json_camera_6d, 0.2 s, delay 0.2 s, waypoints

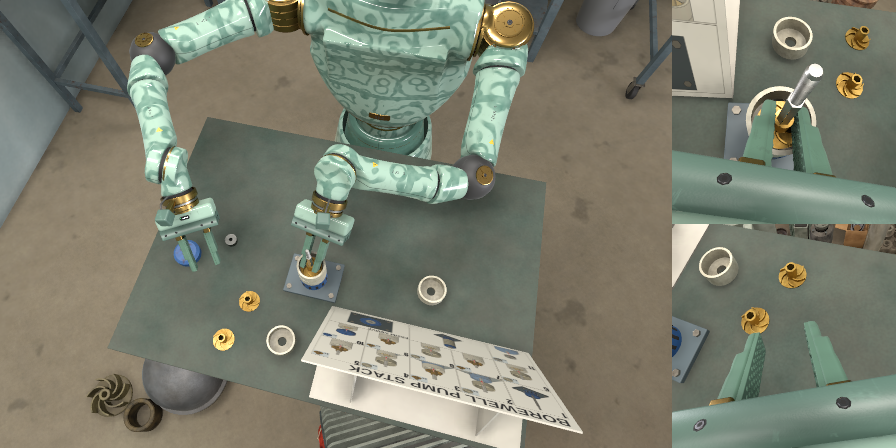R -270 77 948, 24 90 36, -95 29 -8, 37. L -52 81 947, -27 88 38, -91 -36 19, 16. Base. Camera 1821, -3 -40 -92
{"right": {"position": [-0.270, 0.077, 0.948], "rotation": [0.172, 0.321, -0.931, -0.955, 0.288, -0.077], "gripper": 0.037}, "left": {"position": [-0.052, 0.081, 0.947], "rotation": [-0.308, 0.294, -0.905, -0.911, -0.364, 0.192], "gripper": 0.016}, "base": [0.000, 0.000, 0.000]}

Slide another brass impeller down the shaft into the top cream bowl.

{"right": {"position": [-0.270, 0.077, 0.948], "rotation": [0.171, 0.321, -0.931, -0.956, 0.284, -0.078], "gripper": 0.037}, "left": {"position": [-0.052, 0.082, 0.947], "rotation": [-0.309, 0.298, -0.903, -0.911, -0.367, 0.191], "gripper": 0.026}, "base": [-0.001, 0.000, 0.000]}
